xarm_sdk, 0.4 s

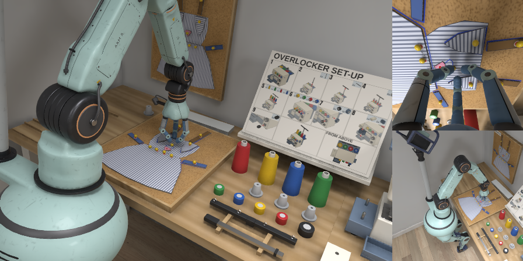R 387 -23 32, 0 0 -100, 85 -53 0, 16, tips 0 -16 147, 14 8 147, -14 8 146. Base. Camera -525 -574 668, 78 40 -49, 50 -86 9
arm.set_servo_cartesian([386.6, -22.7, 31.8, -179.9, 0.1, 57.8])
arm.set_gripper_position(98)
arm.move_thumb(0.0, -16.2, 146.9)
arm.move_index(13.9, 7.9, 146.9)
arm.move_middle(-14.2, 8.0, 146.4)
base.move(0.0, 0.0, 0.0)

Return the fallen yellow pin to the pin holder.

arm.set_servo_cartesian([376.0, -21.2, 32.8, -179.5, 0.2, 43.2])
arm.move_thumb(0.0, -16.1, 146.8)
arm.move_index(14.1, 7.8, 146.8)
arm.move_middle(-14.2, 8.0, 147.2)
base.move(0.1, 0.0, 0.0)
